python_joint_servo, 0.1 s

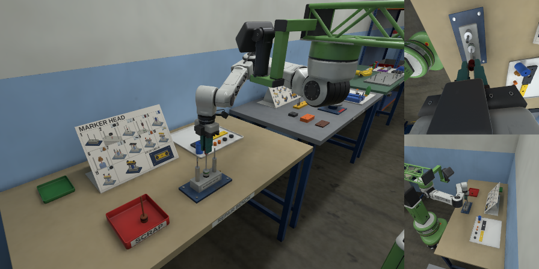R joints 11 95 -102 135 85 -78 25, 609 286 991, 0 0 -100, 99 16 0, 16. Torso joints 463. Base. Camera -83 773 1484, 74 -50 -45, -56 -83 0
arm.servo_j([0.200, 1.652, -1.783, 2.354, 1.477, -1.366, 0.429])
arm.gripper.move(0.016)
torso.move(0.463)
base.move(0.000, 0.000, 0.000)

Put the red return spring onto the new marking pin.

arm.servo_j([0.193, 1.600, -1.854, 2.337, 1.389, -1.350, 0.434])
arm.gripper.move(0.000)
